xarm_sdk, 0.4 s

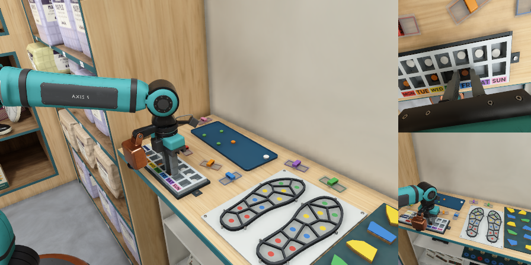R 582 -175 31, 0 0 -100, 16 -99 0, 23. Camera 327 -867 523, 41 79 -46, 87 -49 -7
arm.set_servo_cartesian([582.4, -174.6, 31.4, -179.8, 0.0, 9.1])
arm.set_gripper_position(179)

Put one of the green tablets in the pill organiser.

arm.set_servo_cartesian([630.1, -136.9, 50.0, -179.8, 0.2, 11.2])
